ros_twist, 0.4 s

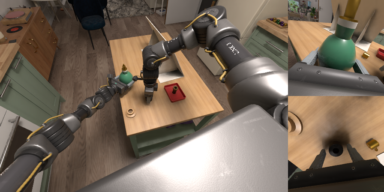R 501 -236 30, 0 0 -100, 87 -49 0, 68. L 683 -158 46, 53 -82 -22, -84 -54 0, 92. Base. Head -24 55. Camera 117 -30 651, 53 -24 -82, -41 -91 0

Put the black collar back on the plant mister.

right_twist: {linear: {x: 0.001, y: 0.000, z: -0.026}, angular: {x: 0.00, y: 0.00, z: 0.00}}
right_gripper: {position: 0.068}
left_twist: {linear: {x: 0.000, y: 0.000, z: 0.000}, angular: {x: 0.00, y: 0.00, z: 0.00}}
left_gripper: {position: 0.082}
cmd_vel: {linear: {x: 0.000, y: 0.000}, angular: {z: 0.000}}
head: {pan: 0.00, tilt: 0.00}
